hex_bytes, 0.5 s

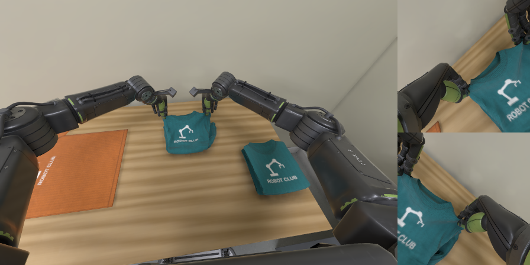R 37 503 543, -3 100 -8, -27 7 96, 0, tips 16 39 125, 23 53 127, 3 50 127, -13 47 121, -28 49 109. L -156 503 526, 7 99 -8, -9 -7 -99, 0, tips 14 -35 125, 19 -49 125, 4 -48 126, -13 -47 122, -28 -49 109. Base. Head -5 50. Camera 592, 0 77 64, 100 0 0

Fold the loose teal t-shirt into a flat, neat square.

89C53655C7328087F9FFF8008008007FE7F27F78008008008008008008008008008AAADF57C8D97E9809FFF800800800800800800800800800800800800800800800800800800800800
